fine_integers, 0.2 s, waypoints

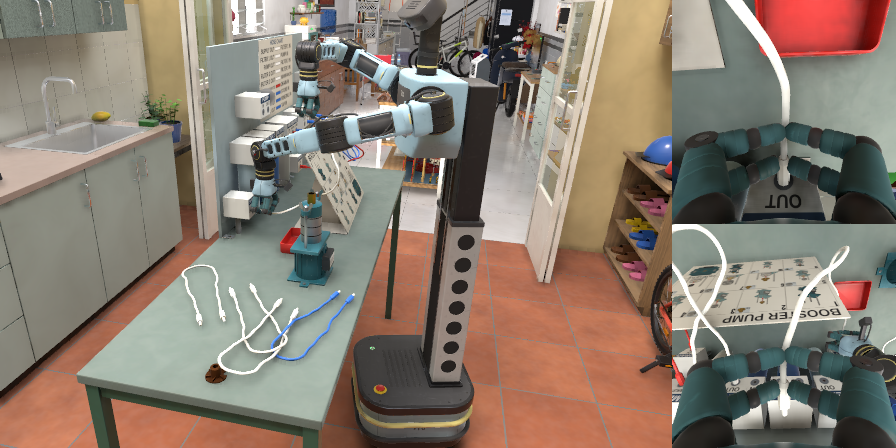R 408 -142 358, 1 0 -100, 29 96 0, 0, tips 19 -6 107, 19 8 109, -19 10 107, -19 -11 108. L 546 28 75, 1 0 -100, 30 96 0, 0, tips 19 7 108, 19 -6 106, -19 -11 107, -19 10 107. Base. Camera 415 1580 722, -6 -92 -40, -100 5 3
40793,-14178,35760,4579,31006,-11,0,1877,-643,10656,1857,770,10871,-1857,1025,10697,-1857,-1092,10752,54629,2750,7481,4674,30911,-23,0,1854,743,10805,1857,-630,10602,-1857,-1099,10742,-1857,1047,10686,0,0,0

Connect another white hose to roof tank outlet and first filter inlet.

40915,-14220,35721,4576,31027,0,0,1860,466,9686,1857,-1147,8934,-1857,-751,9142,-1857,796,9037,55205,2674,7496,4659,30927,-2,60,1819,-468,9682,1857,1038,9007,-1857,711,9043,-1857,-734,9039,14,-26,1
